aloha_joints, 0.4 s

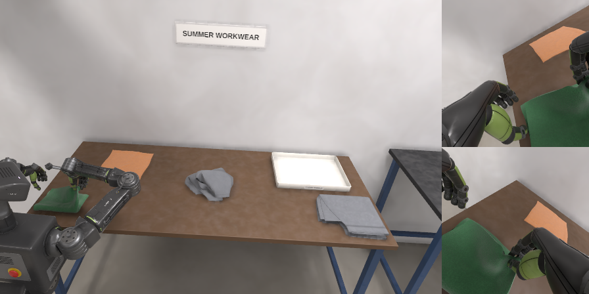R joints 104 27 -88 109 73 -79 80, 472 -5 93, -6 13 -99, 99 13 -5, 0, tips 17 39 124, 22 55 126, 3 54 127, -13 47 122, -28 49 110. L joints 86 51 -63 127 62 -94 78, 455 160 113, 10 -16 -98, -99 -12 -8, 49, tips 15 -15 124, 21 -79 125, 4 -79 125, -13 -79 121, -28 -82 109. Torso joints 236. Base. Camera -759 -790 1154, 85 5 -52, 8 -100 5
[1.494, 0.893, -1.091, 2.219, 1.090, -1.642, 1.365, 0.51, 0.015, -0.015, 0.124, 0.021, -0.079, 0.125, 0.004, -0.079, 0.125, -0.013, -0.079, 0.121, -0.028, -0.082, 0.109, 1.813, 0.471, -1.535, 1.895, 1.267, -1.373, 1.389, 0.01, 0.017, 0.039, 0.124, 0.022, 0.055, 0.126, 0.003, 0.054, 0.127, -0.013, 0.047, 0.122, -0.028, 0.049, 0.110, 0.236, 0.000, 0.000, 0.000]

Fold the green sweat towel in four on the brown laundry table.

[1.494, 0.894, -1.091, 2.220, 1.090, -1.642, 1.365, 0.51, 0.015, -0.015, 0.124, 0.021, -0.079, 0.125, 0.004, -0.079, 0.125, -0.013, -0.079, 0.122, -0.028, -0.082, 0.109, 1.762, 0.481, -1.562, 1.876, 1.214, -1.332, 1.371, 0.00, 0.021, 0.077, 0.102, 0.019, 0.030, 0.114, 0.005, 0.039, 0.119, -0.013, 0.048, 0.122, -0.027, 0.050, 0.110, 0.236, 0.000, 0.000, 0.000]
